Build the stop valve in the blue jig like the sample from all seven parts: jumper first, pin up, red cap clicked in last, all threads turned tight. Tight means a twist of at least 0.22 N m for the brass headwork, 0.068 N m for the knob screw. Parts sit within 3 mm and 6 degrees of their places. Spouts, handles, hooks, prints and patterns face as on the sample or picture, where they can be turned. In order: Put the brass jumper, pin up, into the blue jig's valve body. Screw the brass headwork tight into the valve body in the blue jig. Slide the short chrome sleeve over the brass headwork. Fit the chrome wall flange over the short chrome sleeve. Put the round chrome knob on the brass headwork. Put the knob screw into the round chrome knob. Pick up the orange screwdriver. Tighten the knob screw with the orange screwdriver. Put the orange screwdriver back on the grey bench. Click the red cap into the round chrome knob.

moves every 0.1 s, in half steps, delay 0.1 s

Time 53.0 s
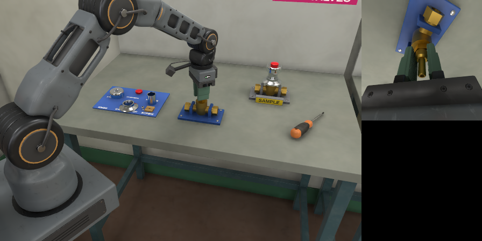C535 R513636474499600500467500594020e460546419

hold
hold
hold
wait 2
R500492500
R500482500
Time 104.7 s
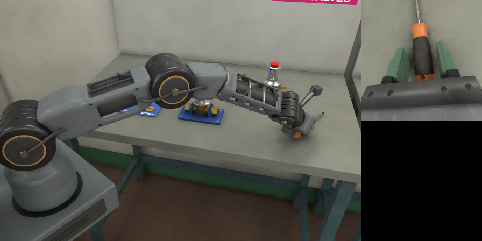C535 R591651449551571549570499428048e491580400

R500500500500500500497
hold
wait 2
R500500500500500500497
hold
R500500500500500500497
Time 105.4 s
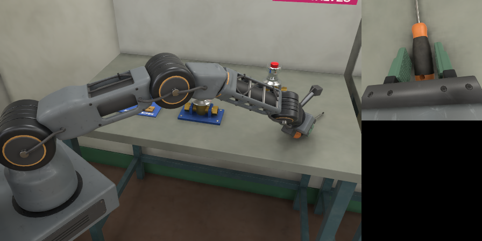C535 R591651449551571549570499428042e491580400

hold
R500500500500500500497
hold
R500500500500500500497
hold
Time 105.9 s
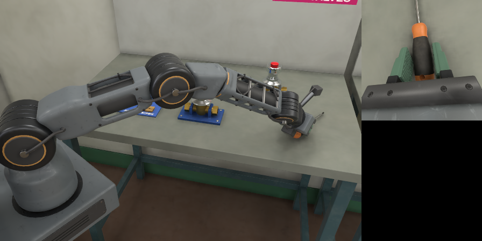C535 R591651449551571549570499428032e491580400

R500500500500500500497
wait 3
R500494500
R499486498499498498500
R499474498495490494497
R496468495489480488500
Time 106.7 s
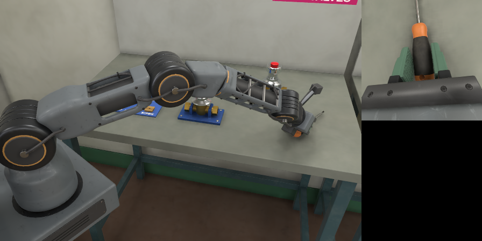C535 R590648448551571549572497431032e491578400

R494468492479466478500
R493470490472454469500
R492474489468444461500
R492476489467440460500
R492474489465438456500
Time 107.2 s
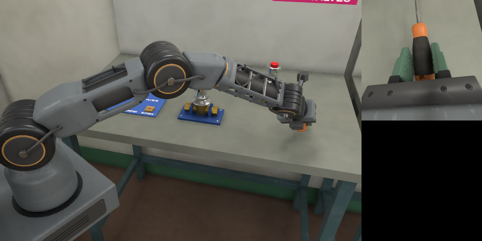C535 R588640446548569555587457477032e490571397

R490474487465438454500
R490474487467440452500
R490474487468442451500
R492472489467442450500
R490472487469442448500
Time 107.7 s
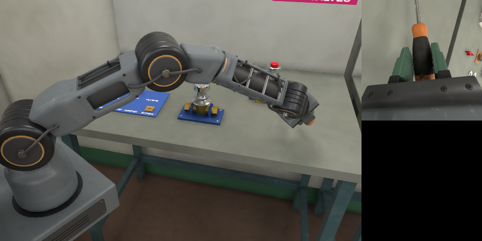C535 R586634443546565560561427532032e488565394

R490466487470442447500
R490462487469444446500
R492456489470446443500
R492456489468446441500
R490460487470448440500
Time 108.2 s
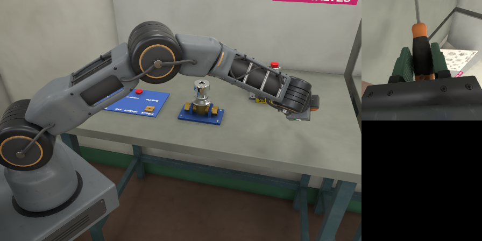C535 R584623439545559567494427568032e485558390

R490460487470450437500
R490468487469452436500
R492474489469454436500
R492486489469456436500
R492498489472460439500
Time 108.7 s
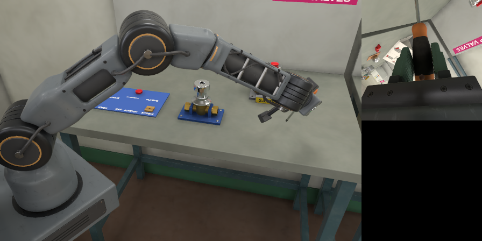C535 R582616436547551572432469566032e482553387

R496508491477466450500
R497514492484476462500
R497516492489486478500
R495516494492494493500
R493516490490498503500
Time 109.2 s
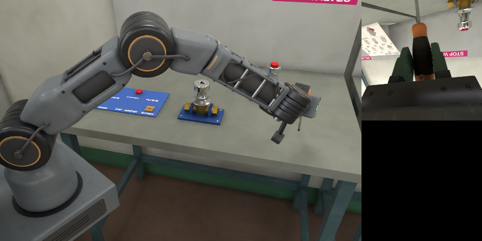C535 R581619434547547575415500553032e483554386

R489516486486500508500
R487512482481500512500
R488512481475500516500
R490512483468500521500
R489512486466502521500
